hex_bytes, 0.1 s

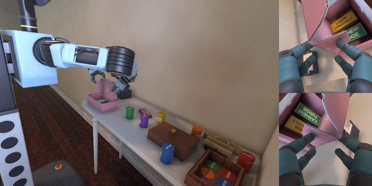R -131 294 919, -40 64 66, 37 -55 75, 42, tips 19 -29 131, 19 30 131, -19 29 131, -19 -29 131. L -287 294 1077, 66 63 -40, -75 55 -36, 42, tips 19 29 131, 19 -30 131, -19 -29 131, -19 29 131. Base. Camera 1217, 3 32 95, 100 -10 0

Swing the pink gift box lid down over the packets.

80E7A48217967EA796A0180080080080080080080080080080080080080C8628198637DB8889FE800800800800800800800800800800800800800800800
